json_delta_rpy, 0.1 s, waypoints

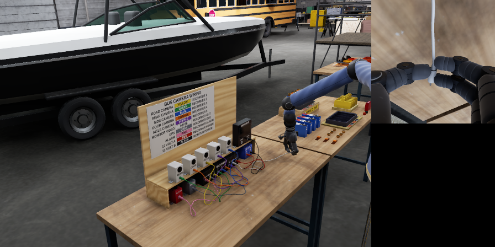R 402 -894 50, -11 -12 -99, 40 -91 7, 3, tips 0 -15 159, 15 10 159, -15 12 161. Base. Camera 553 1134 1012, 26 -90 -35, -97 -26 -5

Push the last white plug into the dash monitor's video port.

{"arm": {"position": {"x": 3.2, "y": 6.2, "z": 5.1}, "rotation": {"roll": 0.0, "pitch": 0.1, "yaw": 0.0}, "grip": 0.00, "thumb": {"thumb_x": 0.0, "thumb_y": 12.0, "thumb_z": -7.0}, "index": {"index_x": 0.0, "index_y": -8.0, "index_z": -4.0}, "middle": {"middle_x": 0.0, "middle_y": -11.0, "middle_z": -6.0}}}
